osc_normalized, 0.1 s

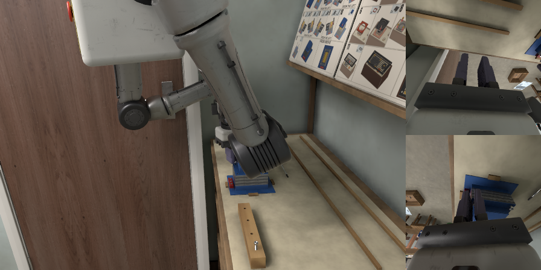R 292 116 81, 0 0 -100, 100 5 0, 8. L 343 292 117, 0 0 -100, -31 -95 0, 22. Base. Camera -71 -700 489, 29 89 -34, 94 -33 -5

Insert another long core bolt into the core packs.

[0.000, 0.000, 0.000, 0.000, 0.000, 0.000, 0.68, 0.000, 0.000, 0.000, 0.000, 0.000, 0.000, 0.53, 0.000, 0.000, 0.000]
